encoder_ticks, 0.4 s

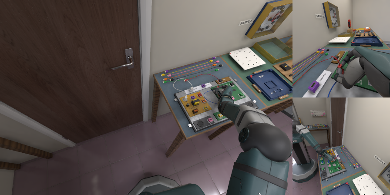R joints -53 66 75 -24 59, 503 643 24, -7 77 -64, 98 16 9, 3, tips 21 34 107, 18 58 108, 7 45 63. Torso joints 640. Base. Head 77 58. Camera -46 238 743, 12 51 -85, 98 -22 0
1448,2804,2904,1770,2722,3,21,34,107,18,58,108,7,45,63,640,0,0,2048,2928,2712

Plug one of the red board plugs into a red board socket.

1448,2822,2890,1771,2722,0,22,59,90,23,36,91,7,46,64,639,0,0,2048,2926,2712
